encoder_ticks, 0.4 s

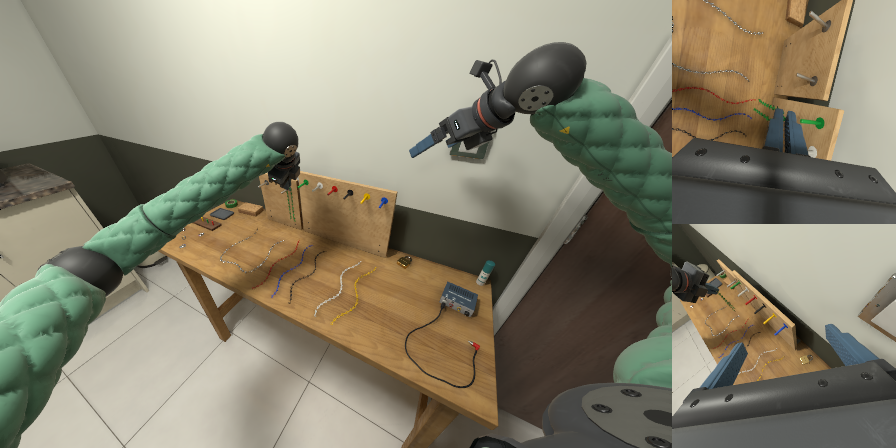R joints 42 76 -4 137 -103 87 36, 586 -407 455, 75 13 -65, 21 -98 5, 110. L joints 76 17 -63 97 -134 99 115, 868 -81 278, 54 -3 -84, 63 -64 44, 5. Torso joints 630. Camera 146 -31 607, 78 -24 -57, -30 -95 0
2528,2913,2005,3610,879,3040,2463,110,2912,2237,1328,3149,527,3180,3357,5,630

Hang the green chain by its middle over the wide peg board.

2528,2913,2005,3610,878,3040,2463,110,2913,2232,1326,3141,525,3177,3355,0,630
